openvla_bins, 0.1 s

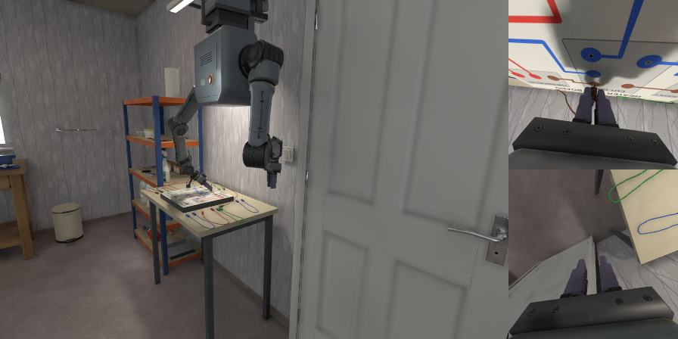R 89 82 1314, -2 98 20, -41 -19 89, 25. L -312 127 1782, 61 63 48, -48 -19 85, 11. Base. Camera 1355, 2 -98 -20

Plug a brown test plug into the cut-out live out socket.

128 128 128 128 128 128 69 128 131 128 126 127 129 0 128 128 128
